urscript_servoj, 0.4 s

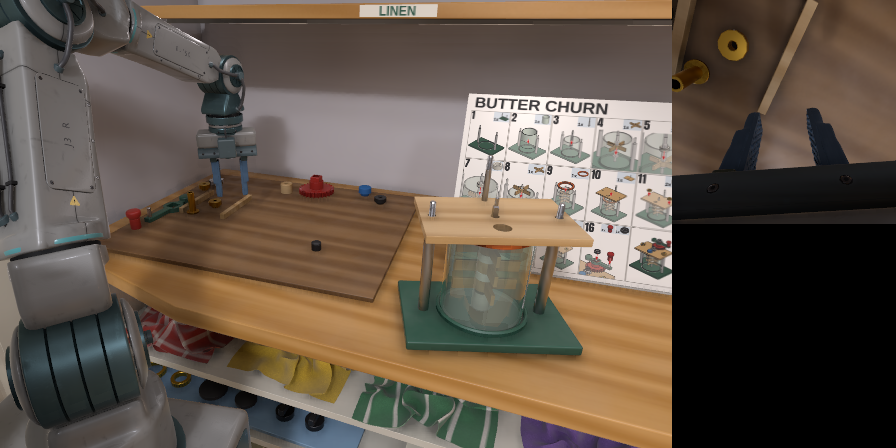R joints -41 27 -49 95 21 68 -35, 556 39 70, 0 -1 -100, 38 -93 1, 40. Torso joints 393. Base. Camera -259 -333 390, 89 17 -42, 19 -98 0
servoj([-0.7165, 0.4661, -0.8597, 1.6622, 0.3691, 1.1868, -0.6168])
rq_move(163)
set_torso([0.393])
set_base([0.000, 0.000, 0.0000])

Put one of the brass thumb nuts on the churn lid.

servoj([-0.7236, 0.6000, -0.8181, 1.4924, 0.4430, 1.2428, -0.5634])
set_base([0.000, 0.000, -0.0003])
